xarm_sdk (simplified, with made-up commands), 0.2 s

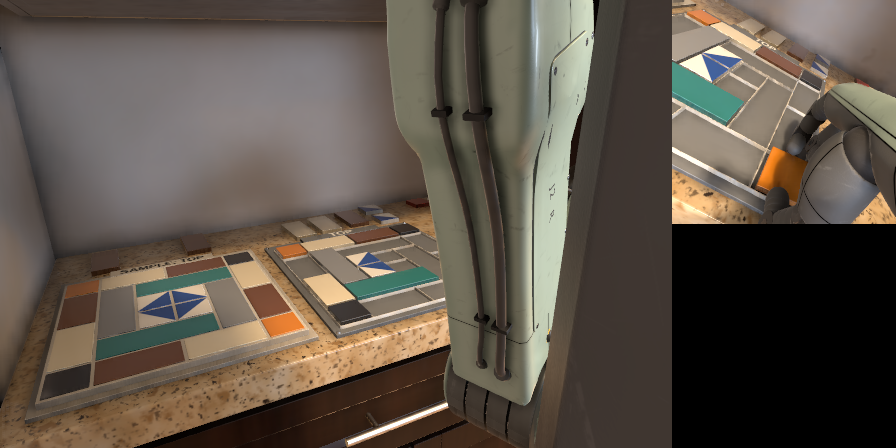R 398 -316 16, 12 18 -98, 99 4 13, 25, tips 22 26 129, 22 87 130, 8 54 76, -14 52 67. Base. Camera -129 171 341, 88 -36 -32, -39 -92 -3
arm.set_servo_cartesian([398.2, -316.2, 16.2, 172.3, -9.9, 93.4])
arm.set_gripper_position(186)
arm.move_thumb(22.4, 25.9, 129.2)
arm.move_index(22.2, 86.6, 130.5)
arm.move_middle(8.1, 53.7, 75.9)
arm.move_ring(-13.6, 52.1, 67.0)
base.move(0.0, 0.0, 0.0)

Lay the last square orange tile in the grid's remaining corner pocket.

arm.set_servo_cartesian([398.1, -315.8, 14.8, 172.3, -9.9, 93.4])
arm.set_gripper_position(73)
arm.move_thumb(23.3, 37.6, 126.0)
arm.move_index(24.3, 76.0, 126.5)
arm.move_middle(8.1, 53.7, 75.8)
arm.move_ring(-13.6, 52.2, 67.0)
